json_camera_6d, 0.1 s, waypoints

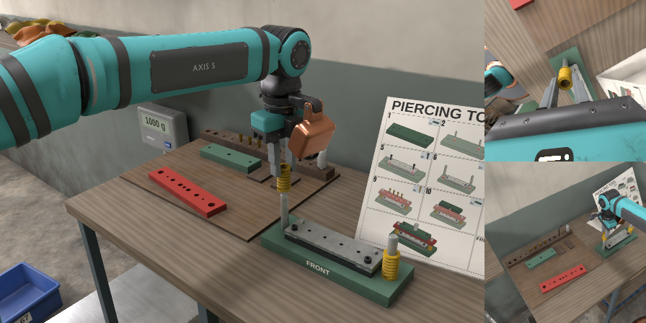R 80 11 862, 6 89 45, 83 -30 47, 26. Base. Camera 572, -6 -89 -45
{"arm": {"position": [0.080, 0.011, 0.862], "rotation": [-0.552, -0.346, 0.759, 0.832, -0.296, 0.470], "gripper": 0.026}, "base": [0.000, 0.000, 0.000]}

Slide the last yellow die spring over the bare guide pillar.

{"arm": {"position": [0.081, 0.029, 0.872], "rotation": [-0.551, -0.346, 0.759, 0.832, -0.296, 0.469], "gripper": 0.000}, "base": [0.001, 0.000, 0.000]}
